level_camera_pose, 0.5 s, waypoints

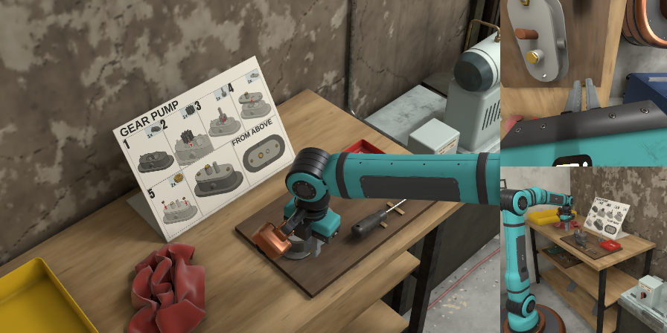R 60 1099 895, 1 100 0, 80 -1 -61, 9. Camera 1190, -5 69 73, 100 7 0
R515775474501600500580499439009

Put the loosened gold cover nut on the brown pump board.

R516787472500600500480500402000
